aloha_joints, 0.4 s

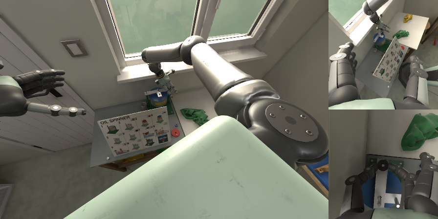R joints 88 25 -121 53 -80 -1 -52, 616 -405 213, -10 -42 -90, -99 14 4, 20, tips 0 -21 144, 23 86 141, 0 17 145, -23 89 140. L joints 72 60 -38 131 -68 19 173, 458 88 585, 23 -78 -59, -97 -15 -18, 126, tips 0 76 145, 23 -74 147, 0 -74 147, -23 -74 147. Torso joints 843. Base. Camera 116 -37 837, 46 -30 -84, -54 -84 0
[1.253, 1.055, -0.655, 2.279, -1.181, 0.330, 3.015, 1.00, 0.000, 0.076, 0.145, 0.023, -0.074, 0.147, 0.000, -0.074, 0.147, -0.023, -0.074, 0.147, 1.539, 0.428, -2.119, 0.924, -1.402, -0.013, -0.904, 0.16, 0.000, -0.021, 0.144, 0.023, 0.086, 0.141, 0.000, 0.017, 0.145, -0.023, 0.089, 0.140, 0.843, 0.000, 0.000, 0.000]

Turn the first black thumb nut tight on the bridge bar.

[1.250, 1.059, -0.653, 2.283, -1.178, 0.332, 3.017, 1.00, 0.000, 0.076, 0.145, 0.023, -0.074, 0.147, 0.000, -0.074, 0.147, -0.023, -0.074, 0.147, 1.536, 0.412, -2.125, 0.894, -1.417, -0.007, -0.880, 0.04, 0.000, -0.004, 0.138, 0.023, 0.078, 0.145, 0.000, -0.008, 0.133, -0.023, 0.084, 0.143, 0.844, 0.000, 0.000, 0.000]
